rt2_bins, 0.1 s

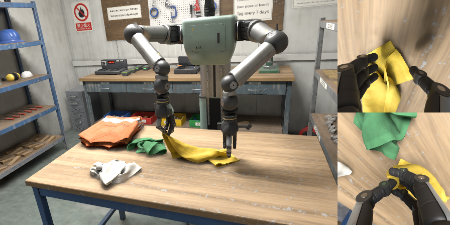R 562 -139 935, 0 0 -100, -81 59 0, 1, tips 0 -3 142, 23 0 143, 0 15 149, -23 0 144. L 563 168 866, 0 -1 -100, 100 8 0, 62, tips 0 41 145, 23 -39 146, 0 -39 147, -23 -39 147. Base. Camera 1663 291 1449, -89 -33 -33, -32 94 -8

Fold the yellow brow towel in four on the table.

0 128 128 128 128 128 128 255 128 128 128 128 128 128 128 128 128 128 128 128 129 126 125 129 129 128 116 128 128 128 128 128 128 128 128 128 128 128 128 128 128 128
